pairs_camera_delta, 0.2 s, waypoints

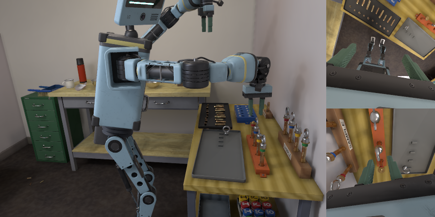R 408 17 1069, 6 95 31, -100 4 9, 32. L 239 -431 1324, 7 95 32, 10 31 -95, 110. Base. Camera 558, -6 -95 -31

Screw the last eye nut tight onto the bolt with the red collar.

R: position x=-6 y=-6 z=+10 rotation rx=-1.0 ry=-16.6 rz=-5.5 | L: position x=+1 y=+0 z=+0 | base forward=+0 left=+0 turn_left=+0.0
